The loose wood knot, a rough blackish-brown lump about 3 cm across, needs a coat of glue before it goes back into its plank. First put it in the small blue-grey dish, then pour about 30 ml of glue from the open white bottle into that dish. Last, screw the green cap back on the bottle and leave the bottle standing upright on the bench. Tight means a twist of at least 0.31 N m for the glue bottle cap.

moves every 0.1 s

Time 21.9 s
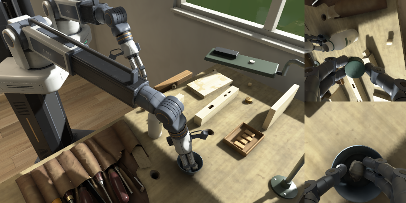C540 R530661361535594499498500400026t500478646i512520646m488521647e489601377 L485619427537584459475551582026t500523646i512481647m488479647e446572470

R499493501 L499498501499498501500
R499488502 L499498501498495502500
R496482503501499500500 L499499501496492504500
R492480503502498499500t500497500i500504500m500504500 L499499501495489505500
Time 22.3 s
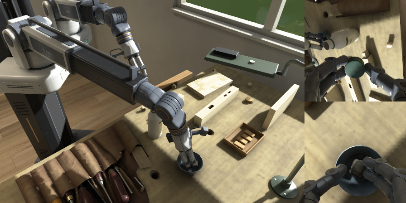C540 R529656361535594501499501400026t500477646i512521646m488521647e488597377 L485619427537584459466553578026t500523646i512481647m488479647e446572470

R484483505504496497500t500488500i500513500m500512500 L499499501494486507500t500493497i500503499m500506498
R475491507507493495500t500481500i500520500m500520500 L499498501493485507500
R466499509509491493500t500475500i500525500m500525500 L499498501493484507500
R461504510510490491500t500480499i500521500m500521499 L499498501493484508500
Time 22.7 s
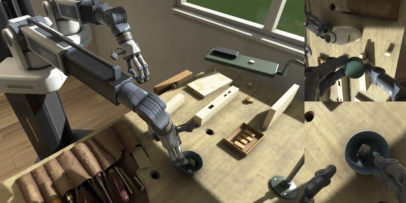C540 R519654365541590514509511401070t500456646i512543647m488543647e477596374 L485619427537584460444555562025t500522645i512481647m488479647e446572470

R459504510511490489500t500487499m500513499 L499499501493484508500
R460502510510490487500 L500499501493484508500
R463499511509491486500 L499499501493484508500
R465496512508491485500 L499499501493484508500
